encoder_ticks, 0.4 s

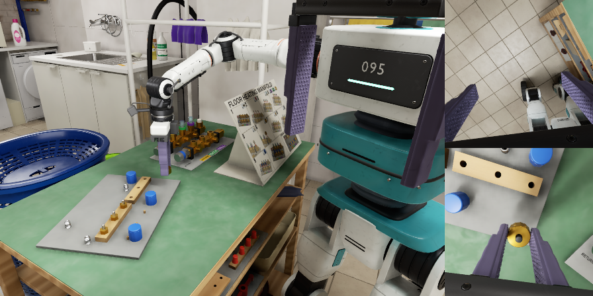R joints 100 80 -117 99 -91 72 -128, 401 -473 867, 0 0 -100, -55 -83 0, 34. L joints 116 32 -82 79 -71 115 -127, 474 183 1207, 0 0 -100, 0 -100 0, 128. Torso joints 388. Base. Camera 737 354 1328, -51 -76 -41, -83 55 1
3184,2959,717,3171,1010,2872,593,34,3363,2407,1120,2944,1237,3355,603,128,388,0,0,2048

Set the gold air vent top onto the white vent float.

3231,3123,778,3200,997,2990,601,29,3363,2407,1120,2945,1237,3355,604,128,388,0,0,2048
